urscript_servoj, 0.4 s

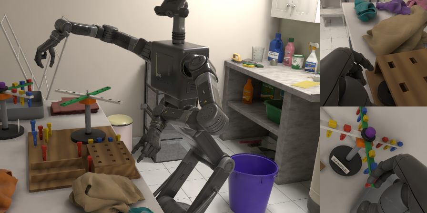R joints 124 69 -111 88 90 -65 19, 528 -438 1125, 0 0 -100, 100 0 0, 31, tips 15 24 124, 23 69 125, 6 69 125, -10 40 66, -21 39 60. L joints 49 58 -95 137 -3 -107 173, 361 266 868, 65 -15 -74, -22 -97 0, 48, tips 15 -3 125, 15 -90 126, 6 -44 74, -10 -40 66, -22 -39 59. Torso joints 318. Base. Camera 1043 1523 1542, -51 -81 -30, -85 52 4
servoj([2.1648, 1.2047, -1.9421, 1.5273, 1.5656, -1.1294, 0.3298]) # right
rq_move(174) # right
set_thumb([0.015, 0.024, 0.124]) # right
set_index([0.023, 0.069, 0.125]) # right
set_middle([0.006, 0.069, 0.125]) # right
set_ring([-0.010, 0.040, 0.066]) # right
set_little([-0.021, 0.039, 0.060]) # right
servoj([0.8512, 1.0074, -1.6543, 2.3928, -0.0526, -1.8749, 3.0132]) # left
rq_move(127) # left
set_thumb([0.015, -0.003, 0.125]) # left
set_index([0.015, -0.090, 0.126]) # left
set_middle([0.006, -0.044, 0.074]) # left
set_ring([-0.010, -0.040, 0.066]) # left
set_little([-0.022, -0.039, 0.059]) # left
set_torso([0.318])
set_base([0.000, 0.000, 0.0000])

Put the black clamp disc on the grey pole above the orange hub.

set_thumb([0.015, 0.023, 0.124]) # right
set_index([0.024, 0.068, 0.125]) # right
servoj([0.7754, 0.9738, -1.5772, 2.3110, -0.0806, -1.8199, 2.9767]) # left
set_thumb([0.015, -0.004, 0.125]) # left
set_index([0.015, -0.089, 0.126]) # left
set_little([-0.021, -0.039, 0.059]) # left
set_base([0.000, 0.000, 0.0002])
